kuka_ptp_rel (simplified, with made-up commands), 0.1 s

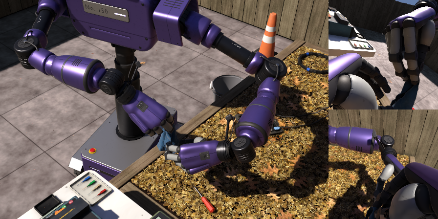R joints 88 -17 -88 74 -85 49 -153, 443 479 863, -50 15 -85, 35 94 -4, 0, tips 26 70 218, 41 88 220, 11 90 220, -18 75 98, -39 73 89. L joints -13 68 10 95 135 -79 -26, 461 539 774, -48 -71 -52, -83 56 0, 36, tips 26 -51 218, 41 -113 219, 11 -113 219, -17 -71 116, -37 -69 104. Torso joints 344. Camera 1665 1085 2066, -69 -35 -63, -45 89 0

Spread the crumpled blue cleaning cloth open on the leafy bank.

R: PTP_REL {A1 1.46, A2 0.29, A3 -1.12, A4 1.35, A5 -1.94, A6 -0.33, A7 6.63}
R: GRIP(0.3)
L: PTP_REL {A1 -2.68, A2 -0.70, A3 2.75, A4 0.14, A5 0.14, A6 0.84, A7 0.23}
